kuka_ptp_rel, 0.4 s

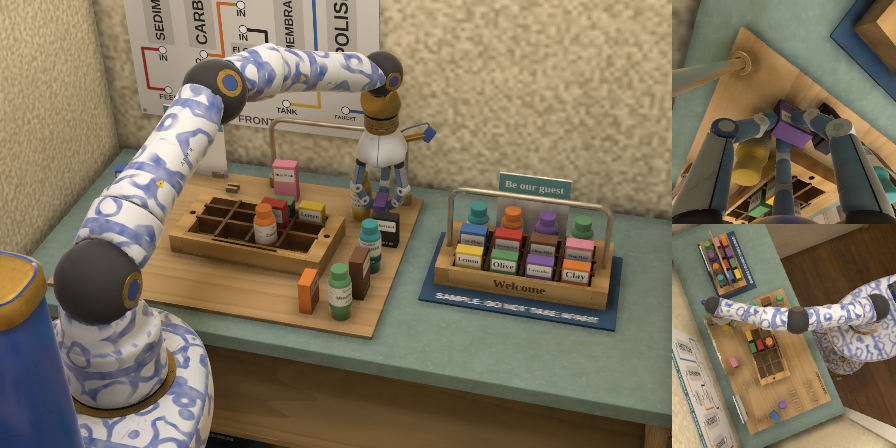R joints 5 65 -41 56 39 71 135, 627 -241 65, 0 0 -100, -100 -8 0, 19, tips 0 -17 145, 16 8 146, -17 8 146. Torso joints 537. Base. Camera -830 -599 1091, 78 24 -58, 27 -96 -3

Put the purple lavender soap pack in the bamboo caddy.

PTP_REL {A1 0.02, A2 -1.38, A3 -0.40, A4 -0.72, A5 -0.67, A6 1.89, A7 0.44}
GRIP(4.5)
